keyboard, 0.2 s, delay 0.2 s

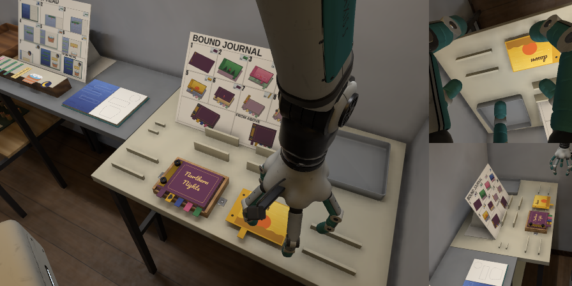R 111 470 279, 0 100 -1, 15 1 99, 108, tips 0 -66 147, 57 -18 147, 35 48 147, -35 48 147, -57 -18 147. Base. Camera 703, -2 72 70, 100 3 0

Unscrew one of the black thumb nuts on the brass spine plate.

> a28 f7 w30 e16 x31 thumb 0 6 0 index -7 3 0 middle -4 -5 0 ring 4 -5 0 little 7 3 0
